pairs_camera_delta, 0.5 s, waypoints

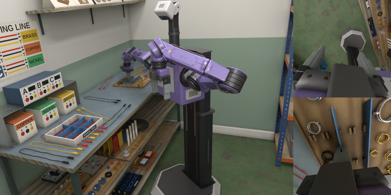R -166 -179 2320, 8 92 37, 92 7 -39, 2. L 66 -20 1143, 8 93 37, -46 -30 84, 94. Base. Camera 714, -8 -92 -37

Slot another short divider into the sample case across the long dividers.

R: position x=-1 y=-17 z=-8 rotation rx=+0.0 ry=+0.0 rz=+0.1 grip=-2 | L: position x=+0 y=+0 z=+0 | base forward=+0 left=+0 turn_left=+0.0
